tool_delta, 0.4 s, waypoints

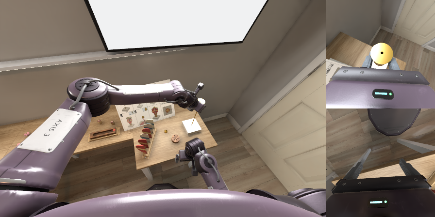R 140 685 180, 0 100 0, -100 0 -5, 110. L 218 488 437, 57 69 44, 61 0 -79, 40. Base. Camera 739, 0 76 65, 100 0 0

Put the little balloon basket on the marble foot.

R500500500500500500500 L397500600500501500461 B500500500
